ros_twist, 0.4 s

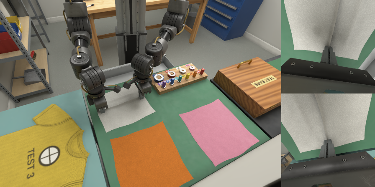R 480 -186 813, 0 0 -100, 95 31 0, 2. L 416 9 813, 1 0 -100, -95 -31 0, 2. Base. Camera 892 -68 1406, -64 10 -76, 12 99 2

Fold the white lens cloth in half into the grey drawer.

right_twist: {linear: {x: -0.005, y: 0.005, z: 0.039}, angular: {x: 0.01, y: -0.08, z: 0.00}}
right_gripper: {position: 0.003}
left_twist: {linear: {x: -0.002, y: 0.003, z: 0.037}, angular: {x: -0.03, y: -0.08, z: 0.02}}
left_gripper: {position: 0.003}
cmd_vel: {linear: {x: 0.000, y: 0.000}, angular: {z: 0.000}}
